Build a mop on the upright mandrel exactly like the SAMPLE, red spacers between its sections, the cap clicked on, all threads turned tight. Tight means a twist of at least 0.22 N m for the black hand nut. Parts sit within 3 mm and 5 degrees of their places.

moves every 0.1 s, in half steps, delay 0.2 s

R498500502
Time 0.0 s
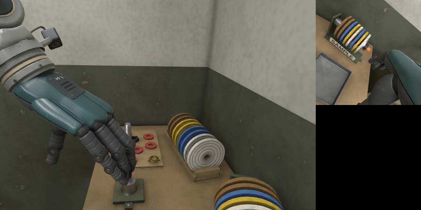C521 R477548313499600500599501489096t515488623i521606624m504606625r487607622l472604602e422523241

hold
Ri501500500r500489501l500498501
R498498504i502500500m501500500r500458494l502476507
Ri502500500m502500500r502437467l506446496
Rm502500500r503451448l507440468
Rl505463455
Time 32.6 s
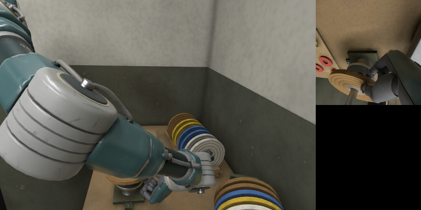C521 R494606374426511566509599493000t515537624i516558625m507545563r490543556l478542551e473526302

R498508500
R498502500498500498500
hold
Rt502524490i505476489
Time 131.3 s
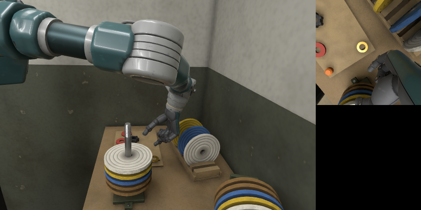C521 R497595413430565470551575542039t515510624i515584625m506543574r490540566l479539559e498512344

R415524594541418476500e501520558
R417528592545420480500e497528552
R421532590549422485500e494538544
R425540588555424489500e490548538
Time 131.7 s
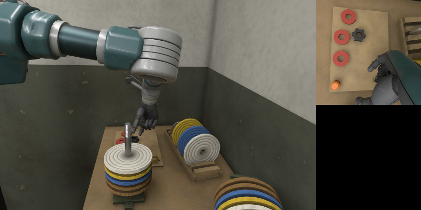C521 R482600433467584457525551582039t515510624i515584625m506543575r490540566l479539559e499514357

R431548584554428493500
R444558571548440499500
R459560558540456502500
R478554535526474503500
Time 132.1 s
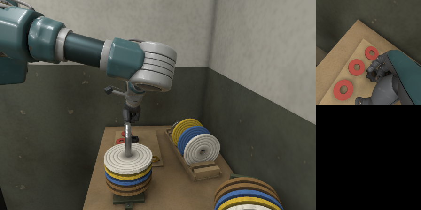C521 R470607450492597476485523596039t515510624i515584625m506543575r490540566l479539559e497523366

R491540516
R498522504504498500500
hold
R498502498
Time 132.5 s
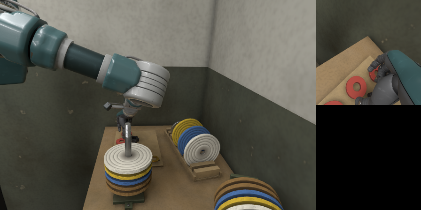C521 R463618461495600497458500591039t515510624i515584625m506543575r490540566l479539559e493534370

hold
hold
hold
R498510498
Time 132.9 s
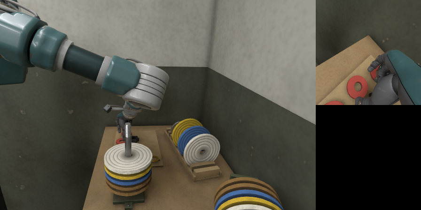C521 R463620461496600498458500591039t515510624i515584625m506543575r490540566l479539559e493535369

R498522496
R496528496
R496526498
R496522500
R498518500
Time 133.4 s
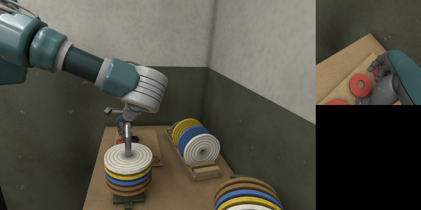C521 R463623460495600498458500591039t515510624i515584625m506543575r490540566l479539559e492537369

R498512500e498502506
R498506500
R498502502
hold
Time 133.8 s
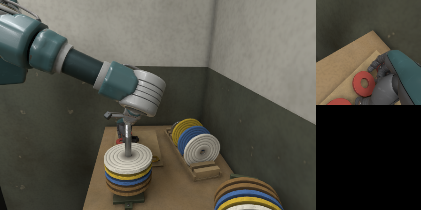C521 R462627460495600498458500591039t515510624i515584625m506543575r490540566l479539559e491539370

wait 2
Rt500505500i500495500
hold
Ri500495500
Ri500495500
Rt500504500i500495500
Rt500504500i500495500
Rt500504500i500495500
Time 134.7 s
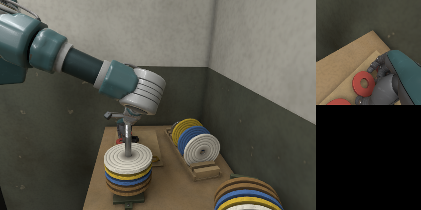C521 R463627460496600498458500591036t516511624i515581625m506543575r490540566l479539559e491538371

Rt500504500i500495500
Rt500505500i500495500
Rt500502500i501498500
R498502498t500506499i501493499m500500498r500500498l500500499
Rt500507499i501492499m500500497r500500497l500500497
Rt500507499m500500497r500500497
Ri500492499m500500497r500500497l501500498
Rm500500497r500500497l501501498
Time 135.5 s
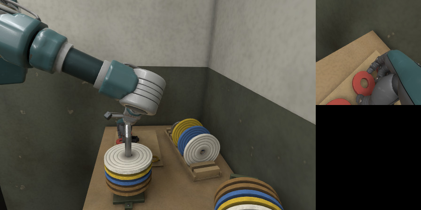C521 R463627460496600498458500591031t515515624i515578625m507543573r490540564l479540558e491538370

hold
Rm500500497r500500497l500500498
R498500500t501507500m500500497r500501497l500500498
R498496500
R498488500m500501498l500501498
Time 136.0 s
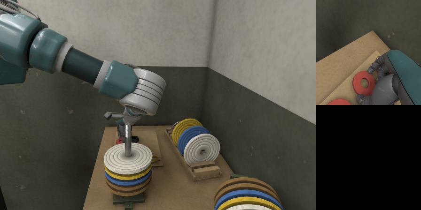C521 R462627460495600498458500591031t515515624i515578625m507543569r490540561l479540555e491538370

R496474500
R496462500m500501498r500501499
R498450496500498500500
R503442484500494502500
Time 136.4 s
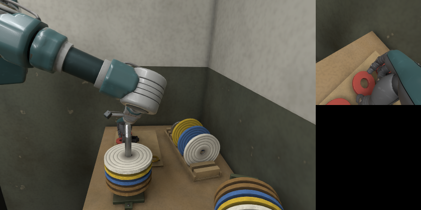C521 R463625460495600498458500591031t515515625i515578625m507544565r490541558l478541552e492537370

R510424458502484506500
R518412429502474508500
R523406409504466508500
R525412399503464510500e503462402
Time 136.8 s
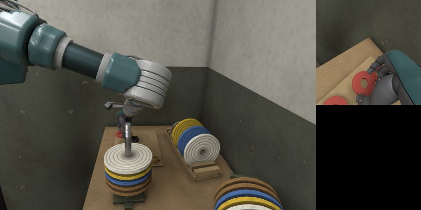C521 R463613456494600498454499589031t516515625i514578625m507545564r490542557l478541552e495531364

R526416395506466508500
R526414397506470506500
R523410399504476502500
R521404403502482498500
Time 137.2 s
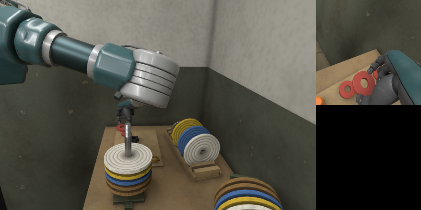C521 R469595437489599499435493576031t516515625i514578625m507545564r490542557l478541552e496523344

R517402407500486494500e473444410
R515398411496488492500e470442420
R515398411494488492500t499507499r499501500e466448428
R515402411494486494500
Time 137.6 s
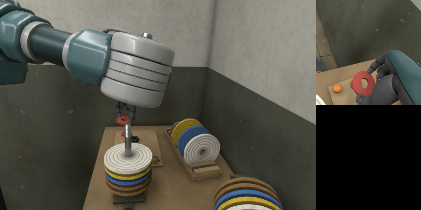C521 R474577417490599501426492566031t516515625i514578625m507545564r490542557l478541552e491514324

R515414413494488494500
R514428419494490494500
R511454437496492496500
R508476456
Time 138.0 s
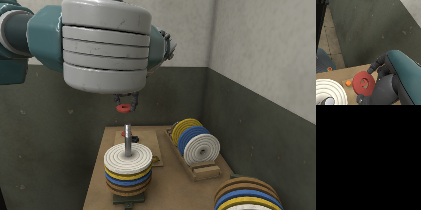C521 R477557399495600498420497560031t514515624i514578625m507545564r490542557l478541552e483505310

R503492478
hold
R498500502498500500500
hold
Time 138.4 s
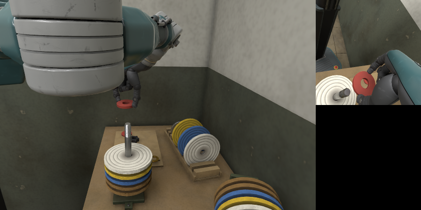C521 R480551389497600497418500557031t514515624i514578625m507545564r490542558l478541552e478503303

hold
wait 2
R496500500
Rt501507499
hold
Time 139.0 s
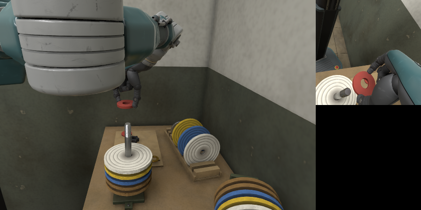C521 R480551389497600496418500557031t514515624i514578625m507545564r489542558l478541552e478503304

hold
R501512486
R505528474
R506542470
R503546478
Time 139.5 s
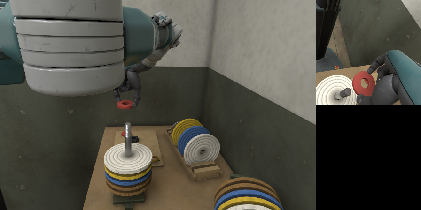C521 R480552389497600496418500557031t515515624i514578625m507545564r489542558l478541552e478504303

R500540492
R498528502
R496520508
R496518506
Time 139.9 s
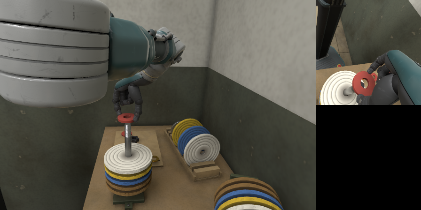C521 R481561384497600496418500557031t515515624i514578625m507545564r489542558l478541552e475505300

R498520504498500500500
R498524502496500502500
R500532504488500507500e521504523
R502542506479500515500e532506536
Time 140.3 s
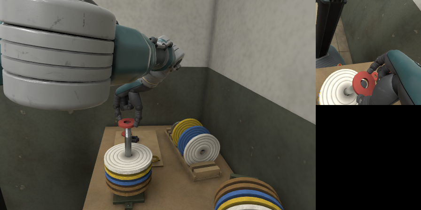C521 R481565385497600495418500557031t515515624i514578625m507545564r489542558l478541552e476506301

R504556508471500522500
R504568508465500524500t500506500i501492500
R504570506465500522500
R502562504471500516500
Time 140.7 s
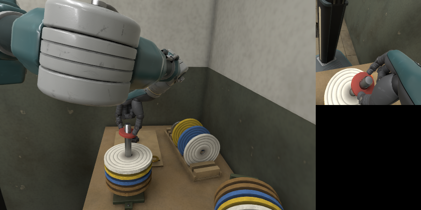C521 R481573385488598483418500557025t515520624i515575625m507545564r489542558l478541552e482508309

R500550502483500509500i501492499
R498538498
R498526498500500500500t501504499
R498518498
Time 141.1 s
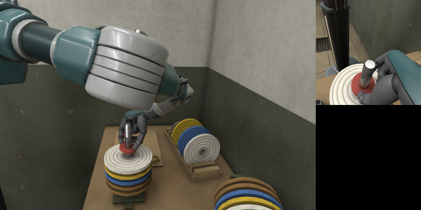C521 R481586385475590464418500557025t515520624i515575626m507545564r489542558l478541552e489515321

hold
hold
hold
Rt500502500i500496500
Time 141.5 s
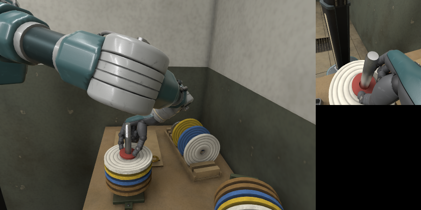C521 R481590385475590464418500557024t515521624i515576626m507545564r489542558l478541552e489517322

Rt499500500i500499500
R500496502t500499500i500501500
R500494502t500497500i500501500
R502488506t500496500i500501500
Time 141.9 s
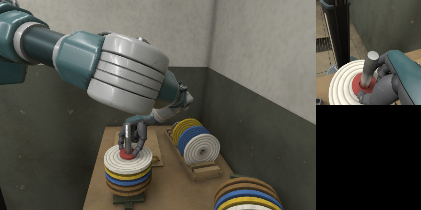C521 R481590385475590464418500557025t516521624i515576626m507545564r489542558l478541552e489517322

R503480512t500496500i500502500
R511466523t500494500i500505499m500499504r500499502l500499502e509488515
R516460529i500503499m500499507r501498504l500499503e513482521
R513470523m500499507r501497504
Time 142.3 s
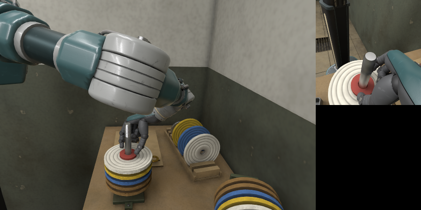C521 R482588386475590464418500557029t515517624i515579626m507545564r489542558l478541552e490516322

Rt500498500m500500505r500498504l501498503
Rm500500503r500500502l501498503
Rm500500502r500500502l501499503
Rr500500502
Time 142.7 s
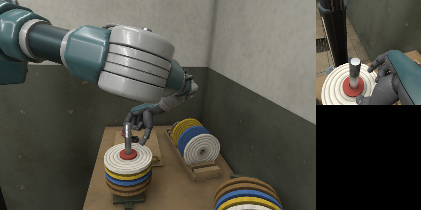C521 R485583390475590464418500557035t515513624i515582625m507543572r490539562l478540555e492514325

R500494506t500506500i500494500r500501503l500501502
R507486514502500498500t500512500i500489500
R526482531507504490500t500512500i500488500
R549484549513510477500t499510500i500489500
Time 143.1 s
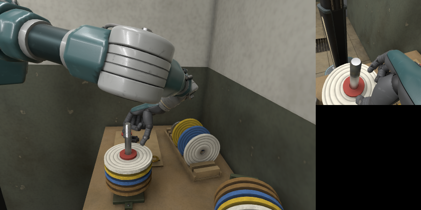C521 R485583390475590464418500557033t515513624i515580625m507543574r490540565l479539558e492514325

R569496564520520461500t499508500i500494500
R582510573525528451500t500501500i500496500e502490502
R588516575527536447500t500502500i500496500e500492498
R590510579529542451500t501501500i501497500e500498500
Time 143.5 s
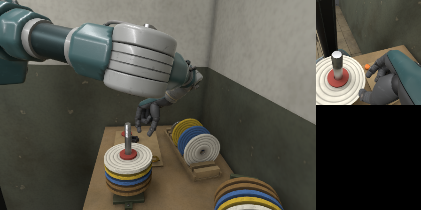C521 R493580397483594471421505561015t515526624i515568625m507543574r490540566l479539559e493512327

R588502581534546456500t501515496i502486496m500500498r500500498l500500499e498502496
R588494583540548458500t500502500i500499500m500500501r499500500l500500501
R584498577540544462500t501508498i501492498m500500499r500500499l500500499
R577508566538536468500t500495502i499506502m500500501r500500501l500500501
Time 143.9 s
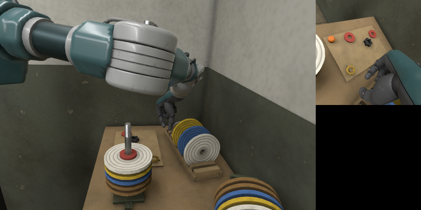C521 R512582413510599489443515581009t515529624i516563625m507543574r490540566l479539559e493511328

R558520547527524475500
R537526528515514485500
R515520513506506492500
R504512504
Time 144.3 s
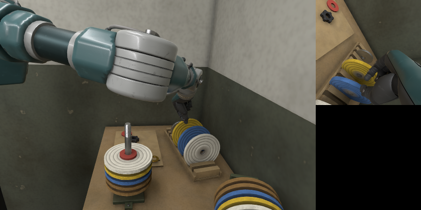C521 R530583428533594508470503595002t516534623i516559625m507543573r490540566l478539559e493515330

hold
hold
hold
R500508500
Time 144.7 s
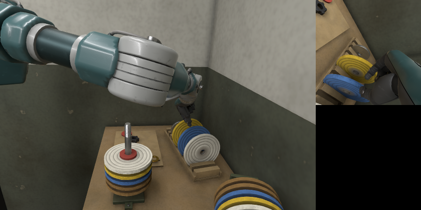C521 R534586431538592510474500597007t515531624i515562625m507543574r490540566l478539560e493517331

R504516500
R506520500
R506520502e501508510
R508524504e503512516
R510530505e503516518
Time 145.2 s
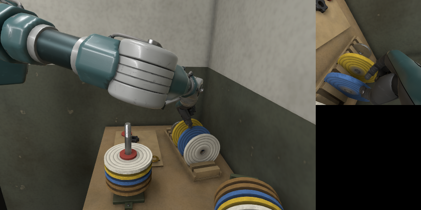C521 R535589431538592510474500597007t515531624i515562625m507543574r490540566l478539560e493518332

R508530504e501518514
R506522504e499514510
R502510502
hold
